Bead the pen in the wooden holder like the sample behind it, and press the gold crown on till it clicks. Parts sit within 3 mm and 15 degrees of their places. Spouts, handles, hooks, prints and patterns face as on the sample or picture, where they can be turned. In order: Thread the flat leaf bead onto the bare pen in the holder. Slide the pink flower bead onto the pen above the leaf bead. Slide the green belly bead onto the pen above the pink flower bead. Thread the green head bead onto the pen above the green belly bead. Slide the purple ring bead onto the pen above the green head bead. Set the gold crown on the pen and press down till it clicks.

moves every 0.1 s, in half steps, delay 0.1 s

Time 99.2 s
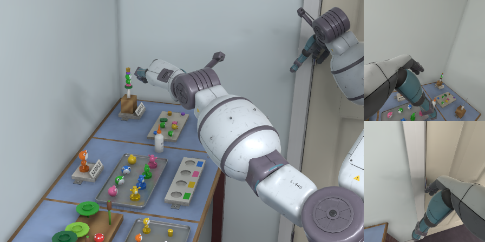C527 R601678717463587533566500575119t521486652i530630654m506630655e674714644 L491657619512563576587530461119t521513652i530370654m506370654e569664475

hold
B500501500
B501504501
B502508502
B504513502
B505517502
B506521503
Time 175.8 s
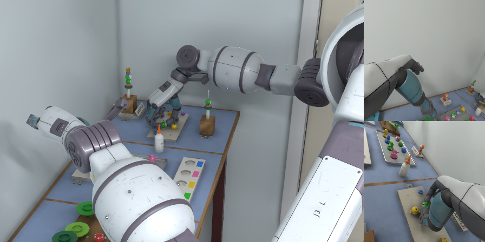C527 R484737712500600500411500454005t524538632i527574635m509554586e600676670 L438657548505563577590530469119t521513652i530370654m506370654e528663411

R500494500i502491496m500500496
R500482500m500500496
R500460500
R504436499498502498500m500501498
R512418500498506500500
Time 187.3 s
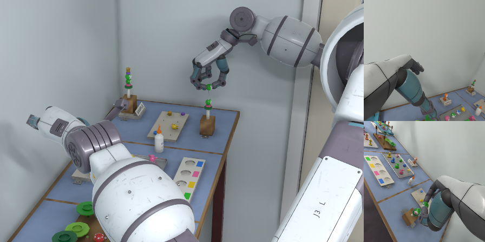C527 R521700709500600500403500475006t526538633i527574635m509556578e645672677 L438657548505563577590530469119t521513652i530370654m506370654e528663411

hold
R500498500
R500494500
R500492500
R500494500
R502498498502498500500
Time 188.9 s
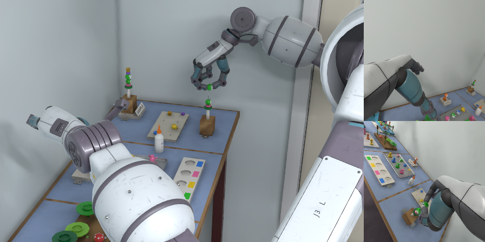C527 R522700709500600500403500474006t525538633i527574635m509556578e646672677 L438657548505563577590530469119t521513652i530370654m506370654e528663411

R500506500
R500508500
R500500500
R500494500
hold
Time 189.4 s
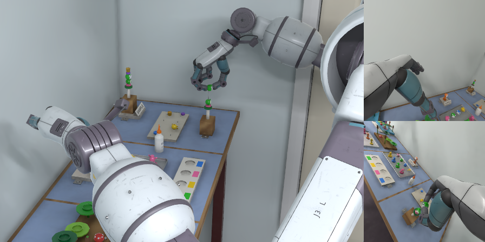C527 R522700709500600500403500474006t525538633i527574635m509556578e646672677 L438657548505563577590530469119t521513652i530370654m506370654e528663411

hold
hold
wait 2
R500494500
R500492500
R498494502
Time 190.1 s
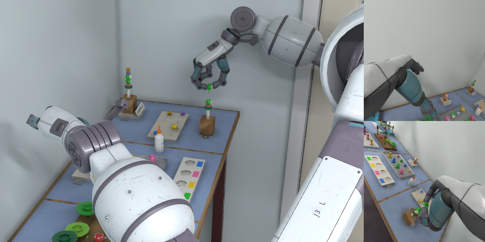C527 R522699709500600500403500474006t525538633i527574635m509556578e646672677 L438657548505563577590530469119t521513652i530370654m506370654e528663411

R493500503
R493502503498500500500
R498504502
R500504500
R500504500
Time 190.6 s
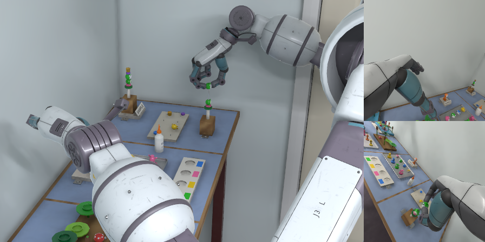C527 R521699709500600500403500474006t525538633i527574635m509556578e645672677 L438657548505563577590530469119t521513652i530370654m506370654e528663411

R500504500
hold
R500504500
hold
R500504498
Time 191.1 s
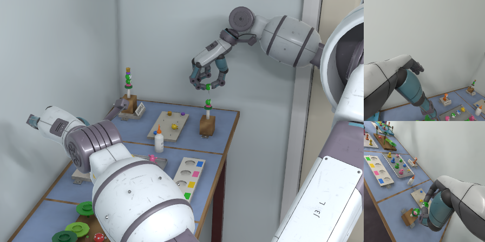C527 R521700709500600500403500474006t525538633i527574635m509556578e645672677 L438657548505563577590530469119t521513652i530370654m506370654e528663411

R500504498
R500508500
R500510500
R500498500
R500494500
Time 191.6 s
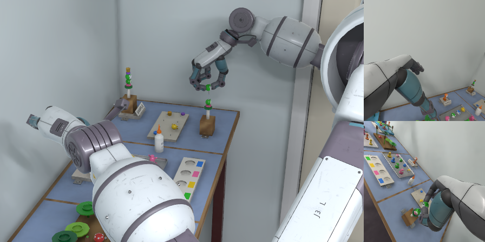C527 R521701709500600500403500475006t525538632i527574635m509556578e645672677 L438657548505563577590530469119t521513652i530370654m506370654e528663411

hold
hold
hold
hold
hold
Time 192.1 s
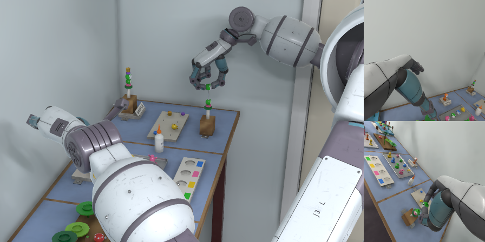C527 R521700709500600500403500474006t525538633i527574635m509556578e645672677 L438657548505563577590530469119t521513652i530370654m506370654e528663411

R502486502
R501476504
R501476508
R498486512
R498492510
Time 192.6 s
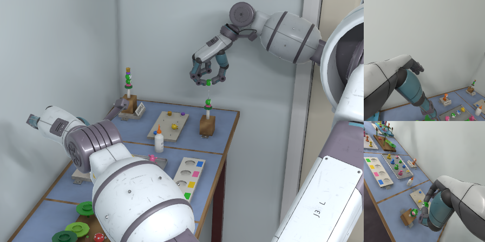C527 R521696710500600500403500474006t525538633i527574635m509556578e644670678 L438657548505563577590530469119t521513652i530370654m506370654e528663411

hold
hold
hold
R500500498502500502500
hold
R500500500500500500500
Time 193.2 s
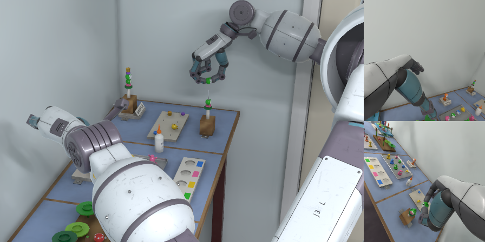C527 R521695711500600500403500474006t525538633i527574635m509556578e644670679 L438657548505563577590530469119t521513652i530370654m506370654e528663411

hold
hold
hold
R500502500
R500504498498500500500
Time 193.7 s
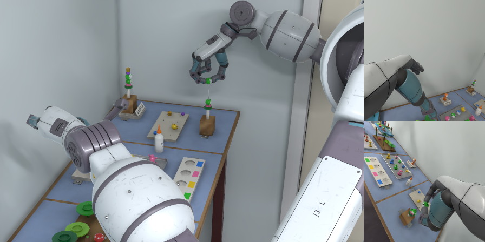C527 R521695711500600500403500474006t525538633i527574635m509556578e644670679 L438657548505563577590530469119t521513652i530370654m506370654e528663411

R503508496494500499500
R503508496494500499500
R502508498494500499500
R501508496
R501508496496500499500
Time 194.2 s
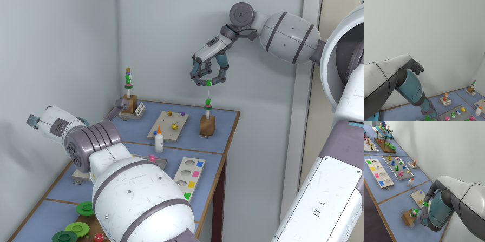C527 R521697710500600496403499474006t525538633i527574635m509556578e644671678 L438657548505563577590530469119t521513652i530370654m506370654e528663411

R503508496494502499500
R502508498
R500508500498500500500
R500506500
R500504500
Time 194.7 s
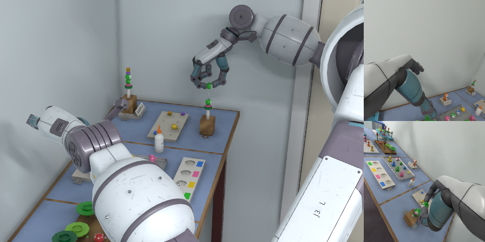C527 R522699710501600493403499475006t525538633i527574635m509556578e644672678 L438657548505563577590530469119t521513652i530370654m506370654e528663411

R500504500
R500504500
R500504500
R500504500
hold
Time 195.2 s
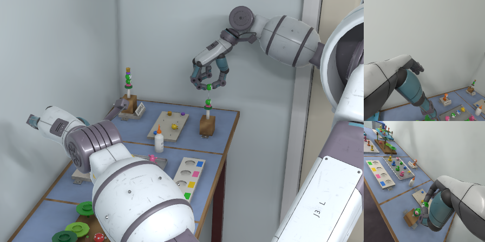C527 R522700710501600493403499475006t525538633i527574635m509556578e644672677 L438657548505563577590530469119t521513652i530370654m506370654e528663411

R500502500
R500504500
Rt499508498i501491496
R500506500
R500508500
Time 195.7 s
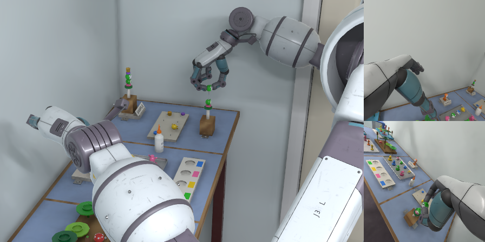C527 R522701710501600493403499475006t524538633i527574635m509556578e644672677 L438657548505563577590530469119t521513652i530370654m506370654e528663411

R500512498
R500512500
R500512500t502509497
R500510500
R500512500
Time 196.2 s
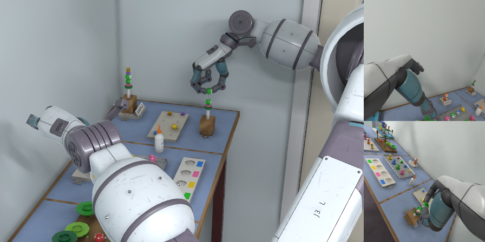C527 R522704710501600493403499475006t523538633i527573635m509556578e644673676 L438657548505563577590530469119t521513652i530370654m506370654e528663411

R500512500
R500512500
R500510500
R500512500
R500512500
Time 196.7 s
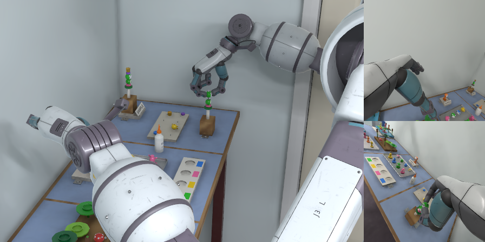C527 R522707710501600492403499475006t523538633i527573635m509556578e644674676 L438657548505563577590530469119t521513652i530370654m506370654e528663411

R500510500
R500506500
R500506500
R500506500
R500506500
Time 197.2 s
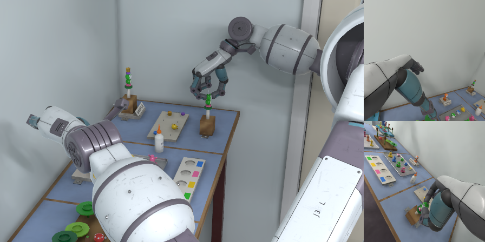C527 R522709710501600493403499475006t523538633i527573635m509556578e644674675 L438657548505563577590530469119t521513652i530370654m506370654e528663411

R500496500
hold
hold
hold
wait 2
R500496500t502505498i501495498
